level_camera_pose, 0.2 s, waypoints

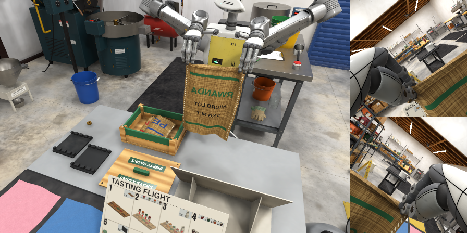R 74 398 924, -16 85 -50, -26 -53 -81, 0, tips 18 45 134, 25 50 134, 7 56 137, -12 51 132. L 282 399 857, -20 84 -50, 32 54 78, 0, tips 17 -43 134, 26 -57 136, 6 -52 136, -12 -52 132. Base. Camera 918, 1 60 80, 100 -2 0
R519599481484585450474447419000t500500500i500500500m500500500r500500500 L571600464480584450532554578000t500500500i500500500m500500500r500500500 B500500500

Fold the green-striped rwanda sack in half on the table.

R523603484485588455473453416000t506546472i492476485m498482490r500501500 L575603468482588456531548582000t507454472i492529485m499515491
